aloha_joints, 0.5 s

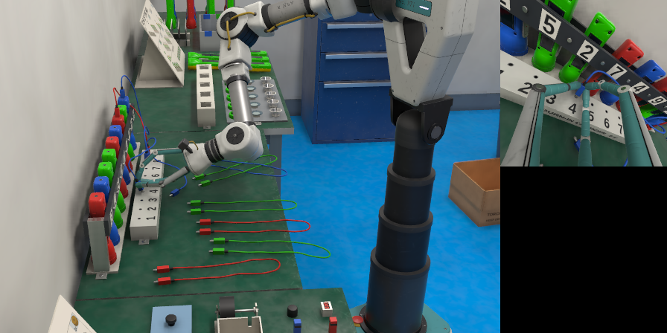R joints 64 47 -122 103 -10 -83 -143, 629 -326 70, 80 -43 -42, -44 -89 8, 6, tips 0 -12 198, 7 5 197, -2 7 197. Torso joints 449. Base. Camera 1041 1111 863, -41 -79 -45, -89 46 0
[1.125, 0.826, -2.126, 1.791, -0.171, -1.452, -2.488, 0.03, 0.000, -0.012, 0.198, 0.007, 0.005, 0.197, -0.002, 0.007, 0.197, 0.449, 0.000, 0.000, 0.000]

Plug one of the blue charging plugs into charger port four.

[1.161, 0.866, -2.106, 1.869, -0.059, -1.401, -2.556, 0.14, 0.000, 0.011, 0.189, -0.019, -0.009, 0.184, 0.020, -0.011, 0.184, 0.448, 0.000, 0.000, 0.000]
